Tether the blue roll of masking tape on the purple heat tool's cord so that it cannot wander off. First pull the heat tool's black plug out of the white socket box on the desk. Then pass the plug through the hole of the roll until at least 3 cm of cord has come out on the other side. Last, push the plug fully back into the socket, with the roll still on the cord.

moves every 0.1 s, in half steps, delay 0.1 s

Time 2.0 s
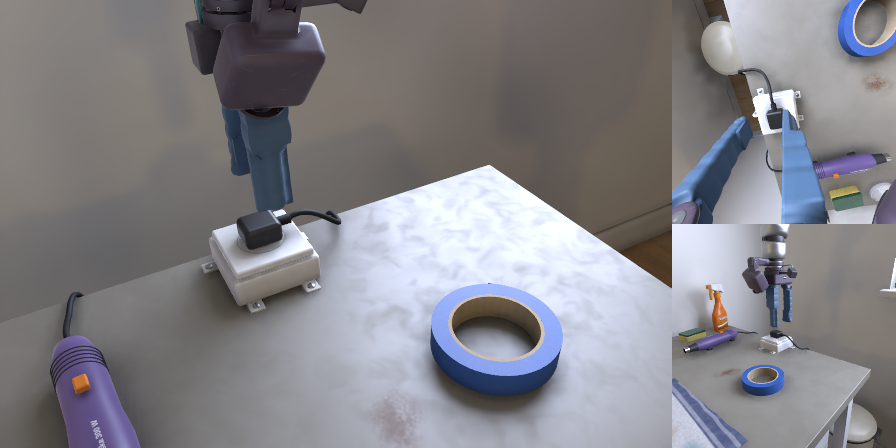C536 R479582373500600500543500410056e520460379

hold
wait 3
R503494501
hold
R504494498
hold
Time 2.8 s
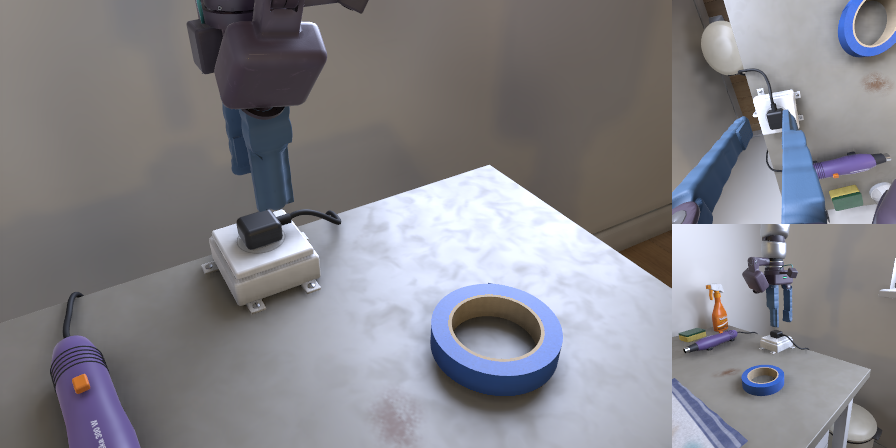C536 R480582373500600500543500410056e521459379

R502496499
R501498502500500500494
R497510497
R489528489500500500492
R486536488
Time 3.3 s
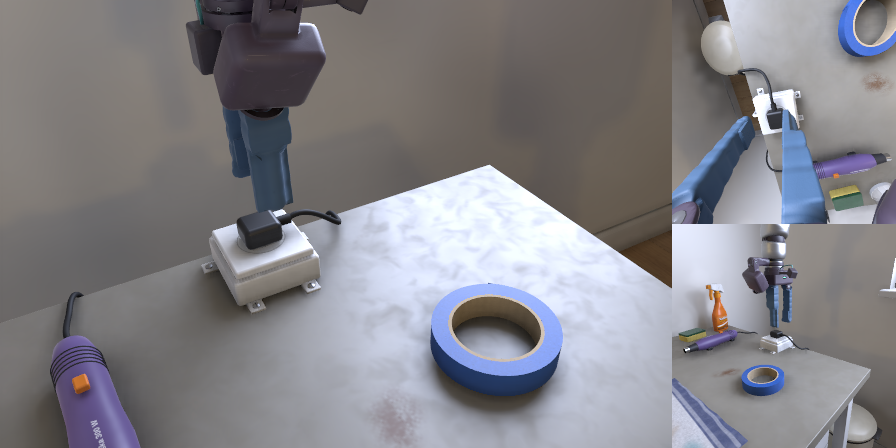C536 R479584372500600500543500410048e519463378

R491534493500500500500
R497530499
R499524503
R498510501
R501504502
